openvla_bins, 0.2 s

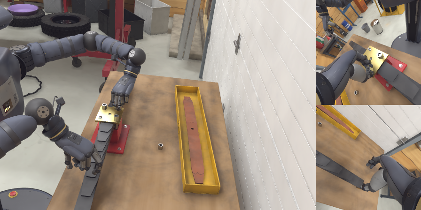R -226 187 965, -8 84 53, 99 12 -4, 61, tips 15 9 125, 24 85 126, 6 85 126, -10 40 66, -22 39 60. L -165 4 1362, -8 85 52, 48 -43 76, 10, tips 15 -33 124, 24 -56 125, 6 -60 125, -10 -43 56, -22 -42 51. Base. Camera 892, 8 -84 -53

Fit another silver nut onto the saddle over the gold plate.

128 128 128 128 128 128 163 128 128 128 128 128 128 128 128 128 128 128 128 128 128 128 128 128 129 121 198 173 0 128 128 128 128 128 128 128 128 128 128 128 128 128 128 128 128 128 128
